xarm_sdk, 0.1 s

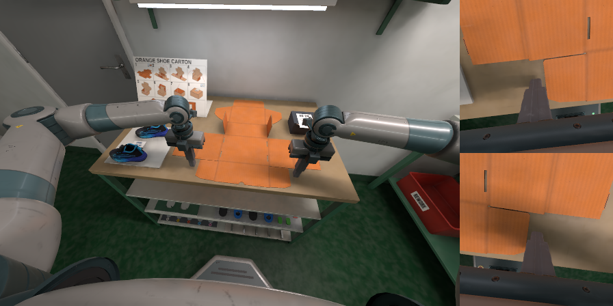R 503 -226 31, 0 0 -100, -3 -100 0, 0. L 516 206 30, -1 1 -100, -2 -100 -1, 0. Base. Head 6 49. Camera 133 8 552, 65 6 -75, 10 -100 0
right.set_servo_cartesian([503.4, -226.1, 30.9, -179.9, -0.1, -1.5])
right.set_gripper_position(0)
left.set_servo_cartesian([515.6, 206.1, 29.6, -179.7, 0.3, -1.2])
left.set_gripper_position(0)
base.move(0.0, 0.0, 0.0)
head.move(5.6, 48.7)

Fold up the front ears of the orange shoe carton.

right.set_servo_cartesian([503.6, -225.8, 25.9, -179.9, 0.1, -1.4])
left.set_servo_cartesian([515.8, 205.6, 25.2, -179.7, 0.3, -1.2])
left.set_gripper_position(4)
base.move(0.1, -0.1, 0.0)
